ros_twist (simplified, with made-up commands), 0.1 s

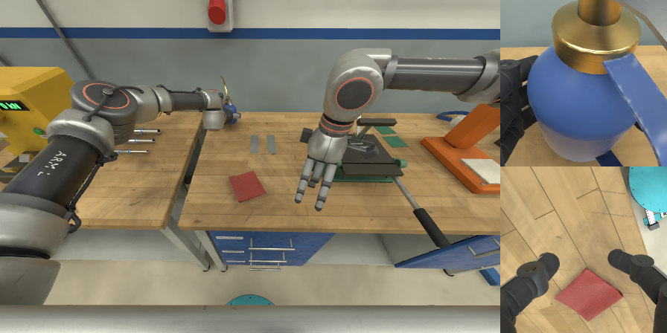R 415 -171 172, 0 -1 -100, -93 37 0, 40, tips 0 -30 145, 23 103 129, 0 28 147, -23 98 133. L 893 107 72, 90 -14 -42, -15 -99 0, 70, tips 0 45 145, 23 -39 146, 0 -42 146, -23 -43 147. Base. Head 0 48. Camera 129 0 522, 67 0 -74, 0 -100 0

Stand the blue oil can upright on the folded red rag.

right_twist: {linear: {x: 0.000, y: 0.000, z: 0.000}, angular: {x: 0.00, y: 0.00, z: 0.00}}
right_gripper: {position: 0.041}
right_thumb: {thumb_x: 0.000, thumb_y: 0.000, thumb_z: 0.000}
right_index: {index_x: 0.000, index_y: 0.000, index_z: 0.000}
right_middle: {middle_x: 0.000, middle_y: 0.000, middle_z: 0.000}
right_ring: {ring_x: 0.000, ring_y: 0.000, ring_z: 0.000}
left_twist: {linear: {x: 0.001, y: -0.001, z: 0.003}, angular: {x: 0.00, y: 0.00, z: 0.00}}
left_gripper: {position: 0.055}
left_thumb: {thumb_x: 0.000, thumb_y: 0.000, thumb_z: 0.000}
left_index: {index_x: 0.000, index_y: 0.000, index_z: 0.000}
left_middle: {middle_x: 0.000, middle_y: 0.000, middle_z: 0.000}
left_ring: {ring_x: 0.000, ring_y: 0.000, ring_z: 0.000}
cmd_vel: {linear: {x: 0.000, y: 0.000}, angular: {z: 0.00}}
head: {pan: 0.00, tilt: 0.00}
